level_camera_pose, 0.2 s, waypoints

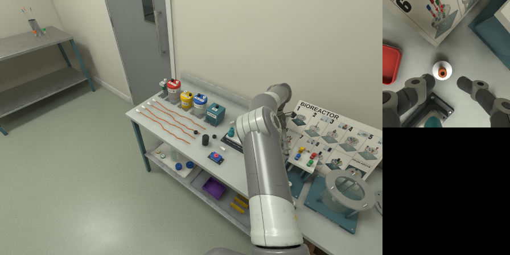R 432 763 669, 17 98 -6, 2 -6 -100, 32, tips 0 -29 176, 30 125 157, 0 27 178, -30 125 157. Base. Camera 878, 0 72 70, 100 0 0
R608691417517598494502494400032t500500500i500500500m500500500r500500500 B500500500

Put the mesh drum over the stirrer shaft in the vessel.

R608694418514599495501494400032
